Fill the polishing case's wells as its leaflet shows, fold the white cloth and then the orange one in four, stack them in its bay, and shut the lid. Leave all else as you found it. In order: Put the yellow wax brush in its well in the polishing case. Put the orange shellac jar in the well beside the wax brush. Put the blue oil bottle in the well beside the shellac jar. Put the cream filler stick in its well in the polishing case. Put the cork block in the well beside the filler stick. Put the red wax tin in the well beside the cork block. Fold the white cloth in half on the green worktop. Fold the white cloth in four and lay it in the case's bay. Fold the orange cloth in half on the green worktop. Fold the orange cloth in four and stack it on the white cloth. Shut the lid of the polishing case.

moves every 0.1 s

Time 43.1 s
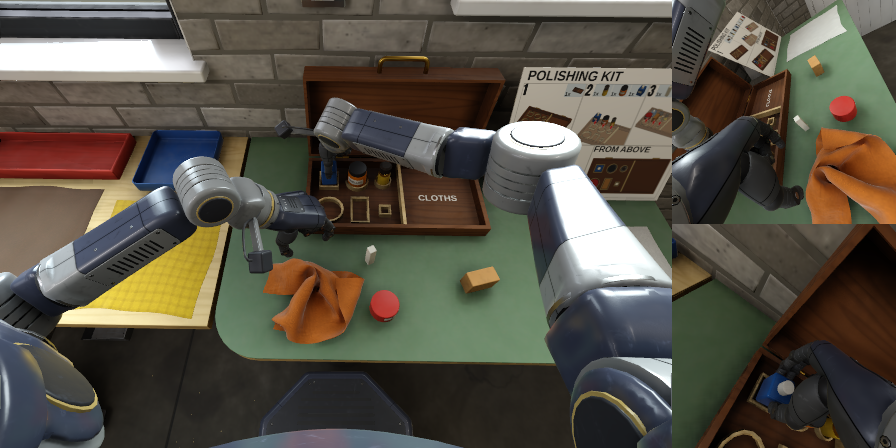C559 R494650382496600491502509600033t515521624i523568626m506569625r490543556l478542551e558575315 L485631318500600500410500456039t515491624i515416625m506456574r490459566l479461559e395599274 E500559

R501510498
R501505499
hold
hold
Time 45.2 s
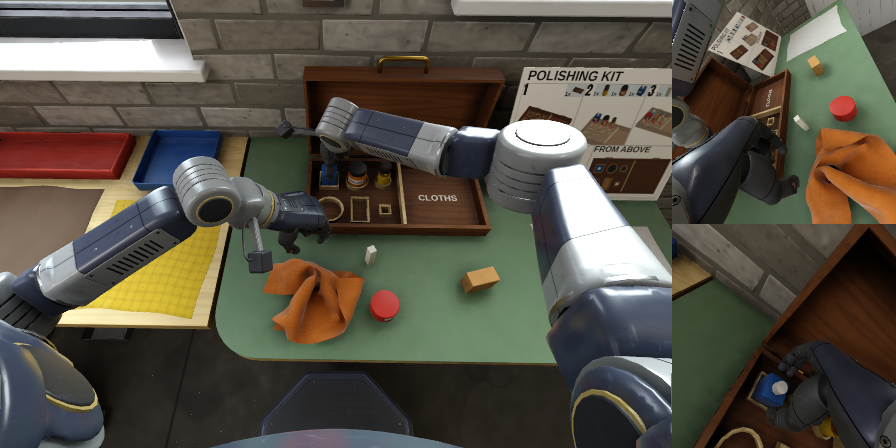C559 R495647381496600491501509600052t514513625i524580626m506580626r490540565l479539559e559574315 L485631318500600500410500456019t515477624i515428625m506457574r490460566l479461560e395599274 E500559

R517466484501498500500e531483499 L502500499
R527470477501497500500e541485494 L509503500
R534478471501497500500e544488490 L518506502
R538488467500497500500 L527510505
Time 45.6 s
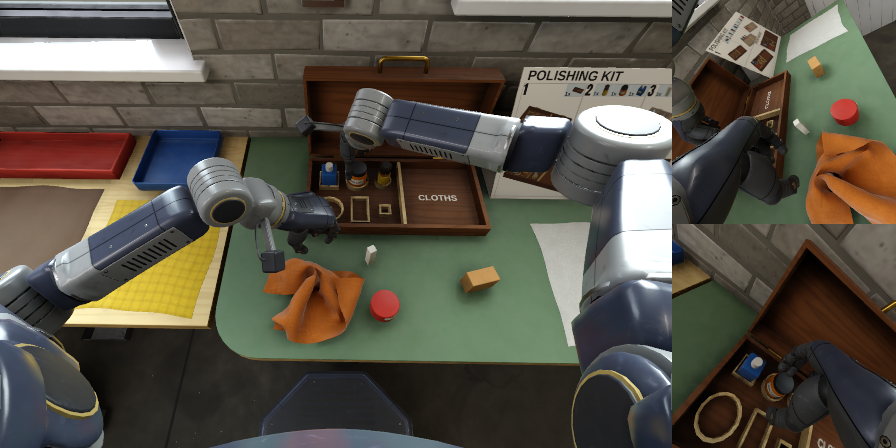C559 R507636371497600493497506600052t514513625i524580626m506580626r490540566l479539559e577567313 L490633320500600500410500456019t515477624i515428625m506457574r490460566l479461560e397600276 E500559

R538494466500496499500 L534513507
R538499466501496499500e543499476 L539515508
R538503466501496500500e541498473 L541516509
R538506466501496500500e539498470 L538515507501500500500
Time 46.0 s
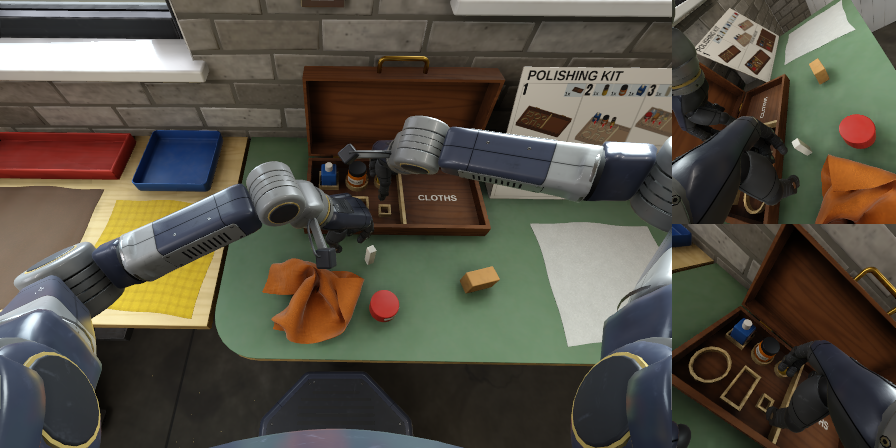C559 R523636356497600495491505599052t514513625i524580626m506580626r490540566l479539559e596566302 L507640324500600499410499456019t515477624i515428625m506457574r490460566l479461560e409603287 E500559

R538507466501495499500 L533513506
R537508466501495499500 L525510505
R536508466501496500500 L517506503
R536509467501496500500e528495459 L508503501
